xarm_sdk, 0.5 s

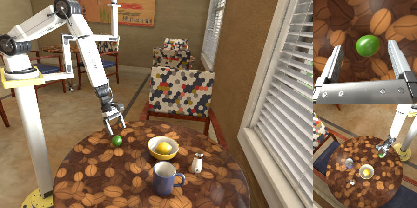R 496 295 834, 46 16 -87, 28 -96 -2, 68. Camera 1173 -41 1308, -70 58 -41, 61 79 7
arm.set_servo_cartesian([495.8, 295.5, 834.0, -178.6, -28.9, 15.9])
arm.set_gripper_position(850)

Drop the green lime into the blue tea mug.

arm.set_servo_cartesian([491.8, 292.8, 813.6, -179.1, -28.7, 15.9])
